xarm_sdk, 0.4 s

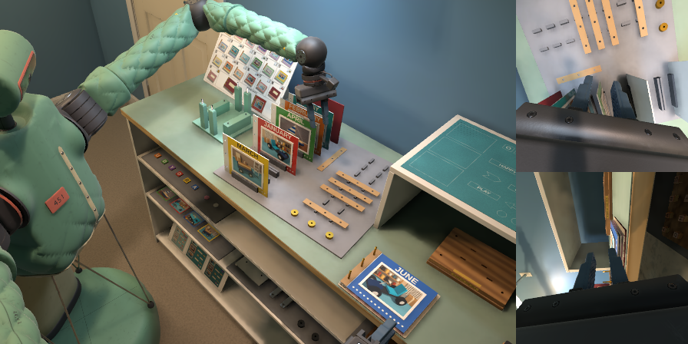R 1021 -179 861, 58 82 0, 13 -9 -99, 22. L 795 371 1006, 23 -22 -95, -86 -51 -9, 31. Base. Camera 822 -704 1758, -14 73 -67, 98 20 1
right.set_servo_cartesian([1021.0, -179.4, 860.9, -90.1, -9.2, -35.3])
right.set_gripper_position(168)
left.set_servo_cartesian([795.2, 370.6, 1005.7, -174.9, -17.9, -60.7])
left.set_gripper_position(238)
base.move(0.0, 0.0, 0.0)

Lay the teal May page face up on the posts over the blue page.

right.set_servo_cartesian([1021.0, -178.8, 861.1, -90.1, -9.1, -35.3])
left.set_servo_cartesian([752.7, 468.5, 1013.2, -177.3, -22.5, -43.1])
